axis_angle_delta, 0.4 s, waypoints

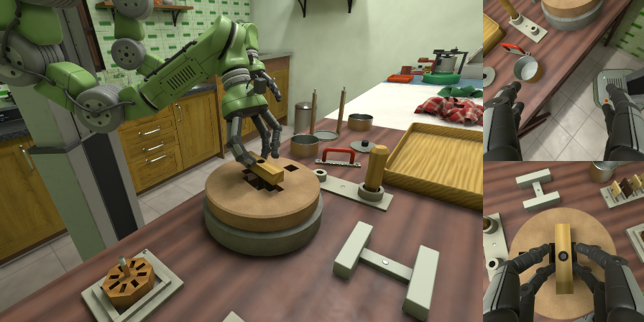R 471 -276 141, 26 -42 -87, -84 -55 2, 39, tips 18 -27 147, 18 27 147, -18 20 150, -18 -19 149. L 478 136 159, 14 -54 -83, -99 -1 -16, 126, tips 18 74 147, 18 -74 147, -18 -74 147, -18 74 147. Base. Camera 463 -733 366, -6 89 -45, 100 4 -5

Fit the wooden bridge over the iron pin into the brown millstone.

right position: -0.1 -0.1 -1.1; rotation: -0.81 -0.59 0.00 1.9; gripper: 3.9; index: 0.0 0.0 0.0; middle: 0.0 -1.1 -0.3; ring: 0.0 1.1 -0.3
left position: 0.0 0.0 0.0
base: 0.0 0.0 0.0
